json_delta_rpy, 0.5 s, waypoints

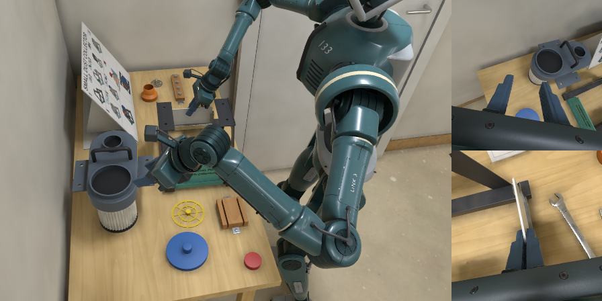R 497 -178 88, 47 14 -87, 28 -96 0, 2. L 492 398 398, 68 -18 -71, -26 -97 0, 40. Base. Camera 298 965 1084, 3 -70 -72, -99 -11 6

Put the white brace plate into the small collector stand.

{"right": {"position": {"x": -0.9, "y": 0.2, "z": 0.0}, "grip": 0.21}, "left": {"position": {"x": 0.2, "y": 0.0, "z": -0.1}}}
